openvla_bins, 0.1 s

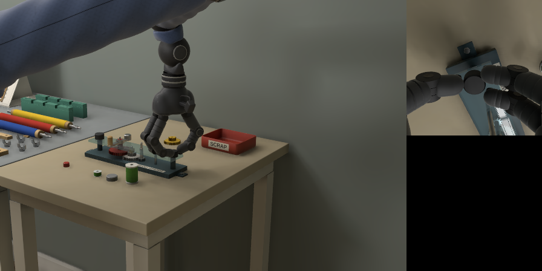R -76 48 1417, -2 96 29, -85 13 -50, 20, tips 0 -23 157, 15 16 158, -15 22 160. Base. Camera 506, 2 -96 -29

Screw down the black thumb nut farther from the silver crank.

128 128 128 129 92 117 34 128 128 128 128 128 128 128 128 128 128 128 128
